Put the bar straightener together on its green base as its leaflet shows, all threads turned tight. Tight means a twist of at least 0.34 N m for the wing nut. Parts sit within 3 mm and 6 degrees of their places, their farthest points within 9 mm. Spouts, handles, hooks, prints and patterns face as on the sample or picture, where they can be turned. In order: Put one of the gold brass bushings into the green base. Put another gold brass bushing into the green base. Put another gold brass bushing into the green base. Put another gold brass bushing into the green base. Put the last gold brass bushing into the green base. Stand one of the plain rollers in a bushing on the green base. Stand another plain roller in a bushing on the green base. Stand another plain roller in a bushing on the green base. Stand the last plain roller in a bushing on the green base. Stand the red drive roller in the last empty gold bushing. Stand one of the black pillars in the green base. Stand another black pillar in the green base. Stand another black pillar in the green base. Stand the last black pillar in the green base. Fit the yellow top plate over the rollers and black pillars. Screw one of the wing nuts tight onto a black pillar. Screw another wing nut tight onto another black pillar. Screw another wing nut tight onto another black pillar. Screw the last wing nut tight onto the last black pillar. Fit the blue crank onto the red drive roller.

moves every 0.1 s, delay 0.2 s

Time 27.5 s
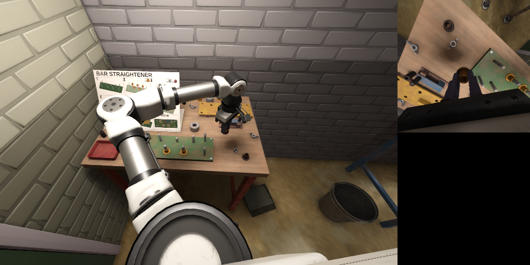C549 R527627362501600500432501427020e448568323

R445507504e469507471
R448512504e472511472
R455516504
R470516503
R485515501
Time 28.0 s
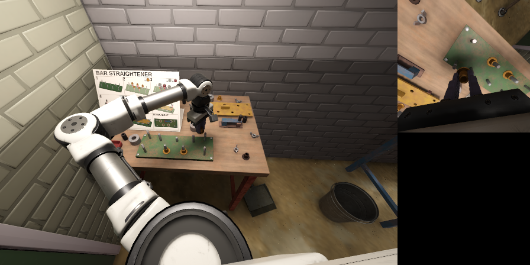C549 R500630364501600500432501427020e431571308

R495509500
hold
R500500500
hold
hold
R500503501
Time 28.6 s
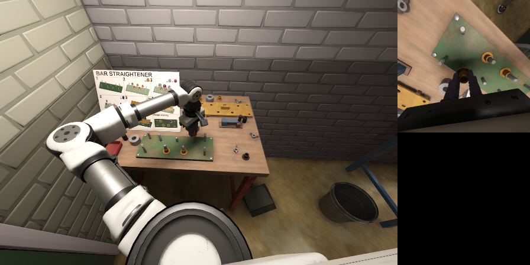C549 R493635365500600500432500427020e427574304

R500506502
R500508501
R501507500
R501507500
R500508500
R500509500
